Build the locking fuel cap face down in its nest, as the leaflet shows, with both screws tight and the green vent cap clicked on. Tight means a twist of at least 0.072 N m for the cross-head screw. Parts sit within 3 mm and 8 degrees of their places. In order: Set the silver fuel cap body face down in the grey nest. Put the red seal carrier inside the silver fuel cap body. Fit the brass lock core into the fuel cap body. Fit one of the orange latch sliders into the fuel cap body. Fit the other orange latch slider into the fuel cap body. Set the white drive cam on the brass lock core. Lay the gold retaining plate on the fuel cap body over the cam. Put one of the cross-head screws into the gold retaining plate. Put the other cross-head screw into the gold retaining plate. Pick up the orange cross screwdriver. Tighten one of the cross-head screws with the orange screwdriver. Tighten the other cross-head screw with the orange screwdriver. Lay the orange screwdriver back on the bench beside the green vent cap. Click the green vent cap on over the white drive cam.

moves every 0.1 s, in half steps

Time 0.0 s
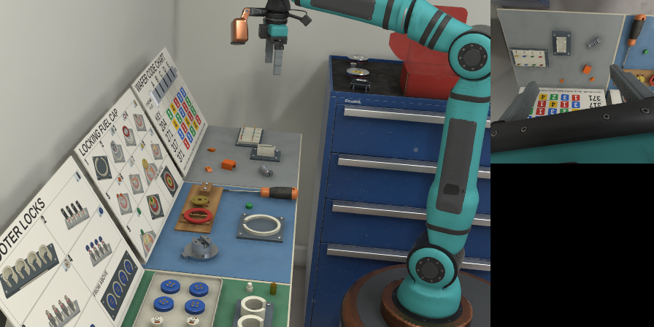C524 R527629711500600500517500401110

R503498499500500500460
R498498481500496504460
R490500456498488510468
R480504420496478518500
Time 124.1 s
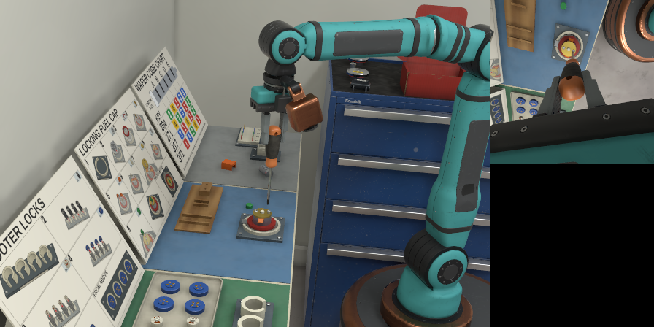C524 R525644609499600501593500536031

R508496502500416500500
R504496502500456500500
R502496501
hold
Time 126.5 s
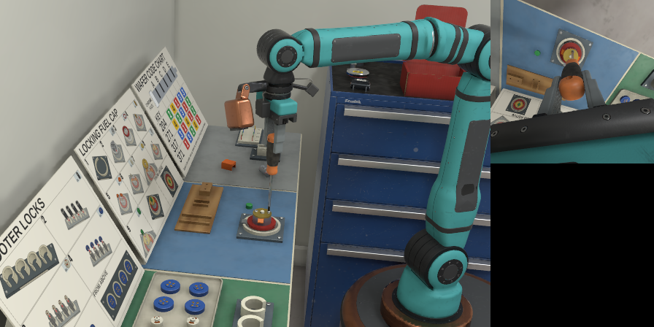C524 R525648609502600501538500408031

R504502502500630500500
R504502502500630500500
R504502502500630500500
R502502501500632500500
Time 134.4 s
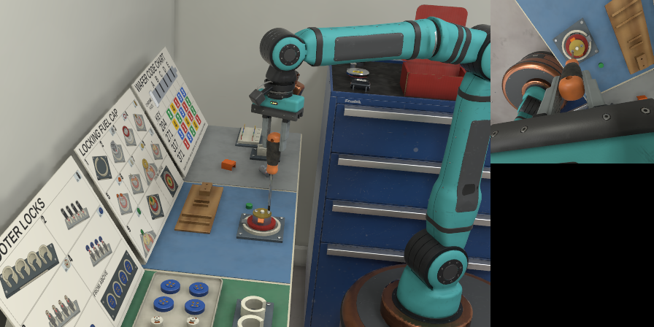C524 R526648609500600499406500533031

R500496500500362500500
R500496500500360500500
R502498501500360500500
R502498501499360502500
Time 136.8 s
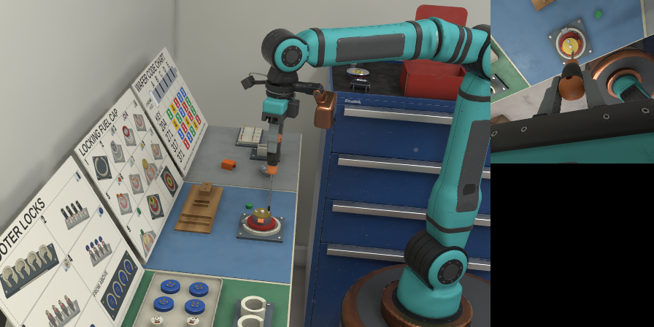C524 R526648609498600500528500596031

R502504501500580500500
R500504500500620500500
R500504500500636500500
R500502500500640500500
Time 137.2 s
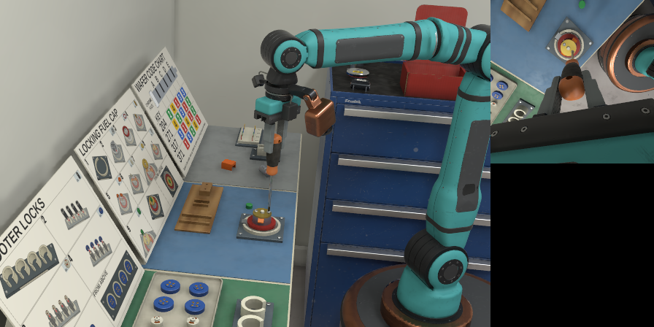C524 R526649608499600501575500567031

R502502501499642502500
R502502501499642502500
R502502501499644502500
R501502503499644502500
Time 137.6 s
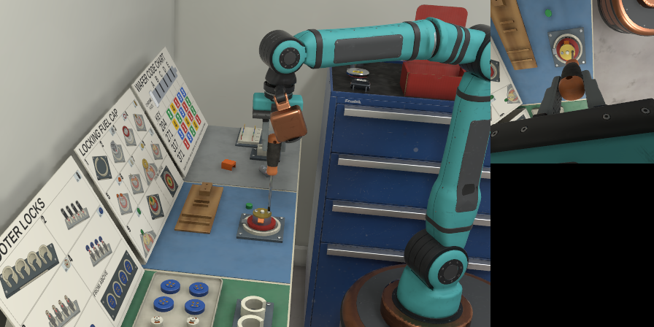C524 R526649608500600502599500490031

R501502503499644502500
R501502503499642502500
R502502501499642502500
R502502501500642500500
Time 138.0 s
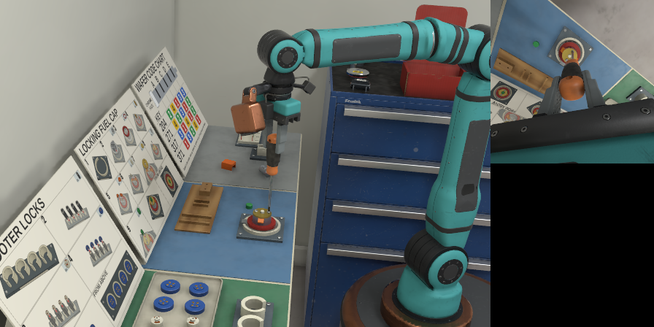C524 R525649609501600501559500420031

R502502501500644500500
R502502501500644500500
R504502502499644502500
R504502502499642502500
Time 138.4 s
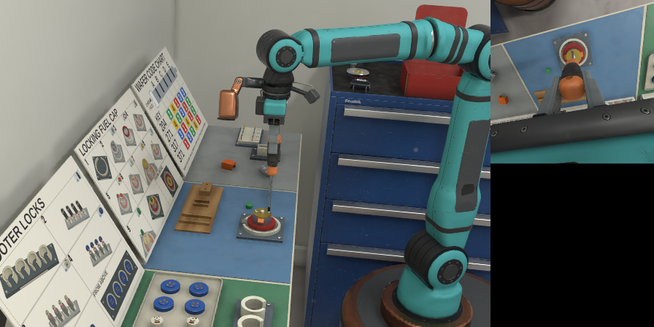C524 R525649609502600500480500402031

R504502502500642500500
R502502501500642500500
R502502501500644500500
R503502499500644500500
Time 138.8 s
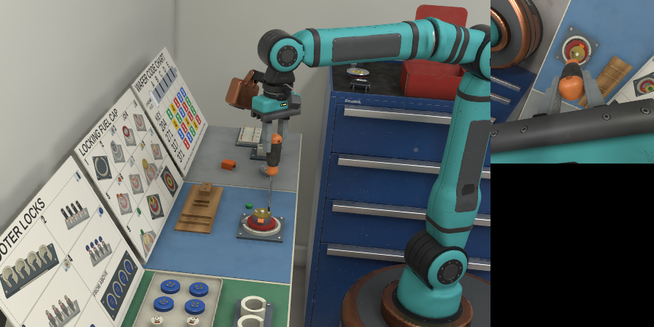C524 R525649609501600499420500440031

R503502499500642500500
R503502499500642500500
R502502501500640500500
R502502501500606500500
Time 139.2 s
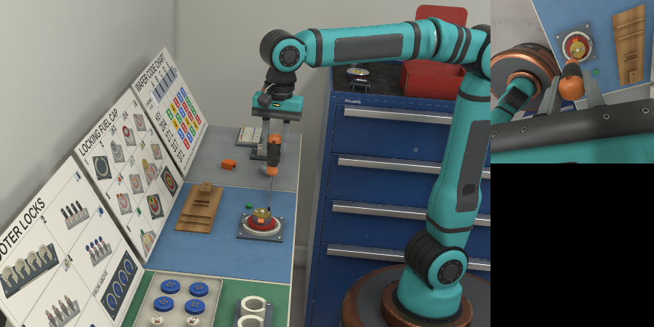C524 R526649609499600498404500529031

R502502501500560500500
hold
hold
hold
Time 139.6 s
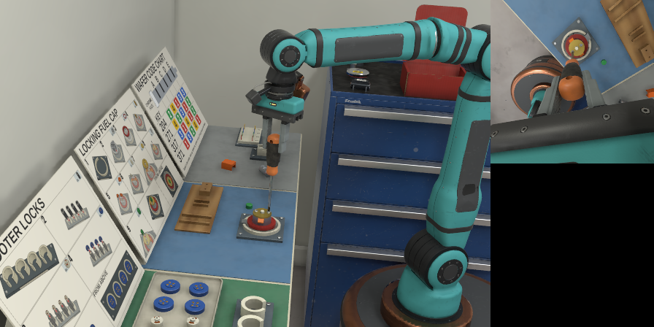C524 R526649609499600498415500553031

R502496501
R502492501500494500500
R502490501500454500500
R502492501502410501500
R502494501502374501500
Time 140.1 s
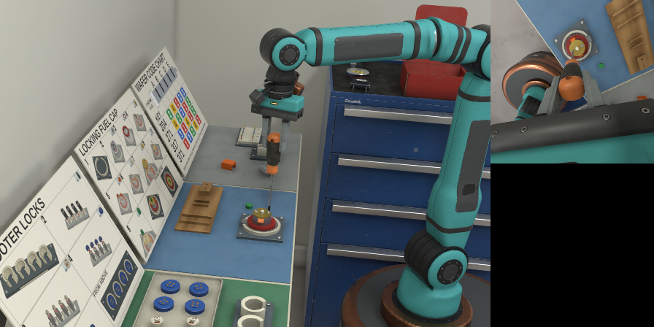C524 R526648609500600498406500533031

R500496500502362501500
R500496500500360500500
R502498501500360500500
R502498501500360500500
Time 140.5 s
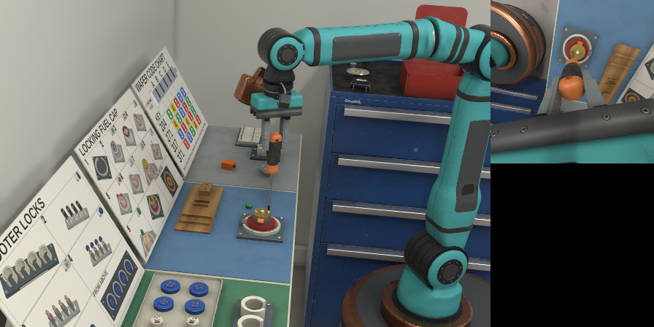C524 R525648609501600499411501454031

R502498501499358502500
R502498501499358502500
R502498501500358500500
R503498499500360500500
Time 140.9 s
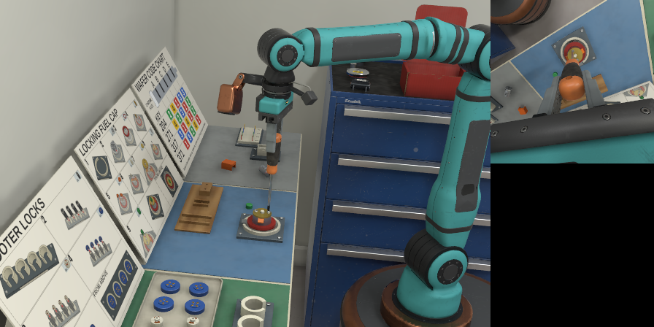C524 R525648609501600500475501403031

R501496498500360500500
R503496499500360500500
R502496501500358500500
R502498501500358500500
